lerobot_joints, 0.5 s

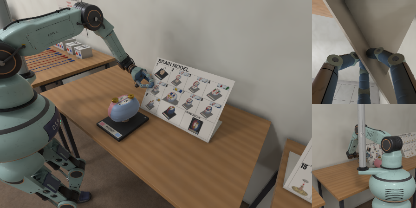R joints -44 67 78 -79 86 90, 543 206 134, 58 -79 -21, 76 42 49, 3, tips 0 -8 146, 12 6 147, -6 4 147. Torso joints 311. Base. Camera 425 -616 598, 14 80 -58, 99 -15 4
{"j1.pos": -43.5, "j2.pos": 67.3, "j3.pos": 78.3, "j4.pos": -79.3, "j5.pos": 86.0, "j6.pos": 90.4, "grip.pos": 2, "thumb_x.pos": 0.0, "thumb_y.pos": -7.9, "thumb_z.pos": 146.5, "index_x.pos": 11.8, "index_y.pos": 6.5, "index_z.pos": 146.5, "middle_x.pos": -5.8, "middle_y.pos": 3.8, "middle_z.pos": 146.9, "t1.pos": 311.1, "forward.pos": 0.0, "left.pos": 0.0, "turn_left.pos": 0.0}

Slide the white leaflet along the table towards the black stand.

{"j1.pos": -47.2, "j2.pos": 68.1, "j3.pos": 76.7, "j4.pos": -76.3, "j5.pos": 88.1, "j6.pos": 90.0, "grip.pos": 0, "thumb_x.pos": 0.0, "thumb_y.pos": -2.2, "thumb_z.pos": 143.0, "index_x.pos": 3.0, "index_y.pos": 2.1, "index_z.pos": 142.3, "middle_x.pos": 4.9, "middle_y.pos": -3.0, "middle_z.pos": 141.0, "t1.pos": 311.1, "forward.pos": -0.1, "left.pos": -0.3, "turn_left.pos": 0.0}
